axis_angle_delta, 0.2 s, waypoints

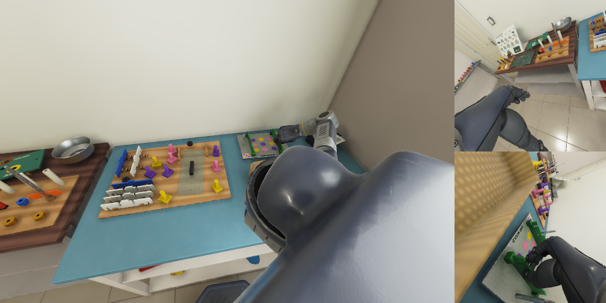R 262 -734 46, 41 -32 -86, 68 73 5, 1, tips 15 39 125, 24 55 126, 7 54 125, -10 43 56, -22 42 51. L 354 393 283, 0 0 -100, -100 0 0, 96, tips 15 12 123, 21 -106 124, 4 -106 125, -13 -107 122, -28 -104 102. Base. Head -52 44. Camera 82 -66 602, 44 -57 -70, -79 -62 0

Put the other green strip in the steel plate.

right position: 0.0 0.0 -0.4; gripper: 0.4; thumb: 0.0 -0.2 0.0; index: 0.1 0.2 0.0; middle: -0.1 0.2 0.0; ring: 0.0 -0.1 0.0; little: 0.0 0.0 0.0
left rotation: -0.57 -0.82 0.02 0.1
base: 0.0 0.0 0.0
